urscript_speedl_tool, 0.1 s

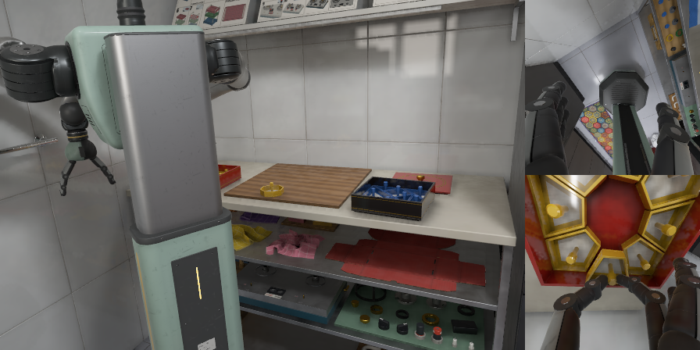R -347 406 1701, -25 97 -2, -24 -9 -97, 10, tips 0 -15 145, 23 89 139, 0 12 146, -23 89 139. L -594 329 1201, 0 100 0, 87 0 50, 126, tips 0 76 145, 23 -74 147, 0 -74 147, -23 -74 147. Base. Camera 495, -2 27 96, 100 7 0

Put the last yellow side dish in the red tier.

speedl(in_tool([0.024, -0.006, 0.072, 0.00, 0.00, 0.00]), a=5) # right
rq_move(255) # right
set_thumb([0.000, 0.000, 0.000]) # right
set_index([0.000, 0.000, 0.000]) # right
set_middle([0.000, 0.000, 0.000]) # right
set_ring([0.000, 0.000, 0.000]) # right
speedl(in_tool([0.000, 0.000, 0.000, 0.00, 0.00, 0.00]), a=5) # left
rq_move(0) # left
set_thumb([0.000, 0.000, 0.000]) # left
set_index([0.000, 0.000, 0.000]) # left
set_middle([0.000, 0.000, 0.000]) # left
set_ring([0.000, 0.000, 0.000]) # left
set_base([0.000, 0.000, 0.00])
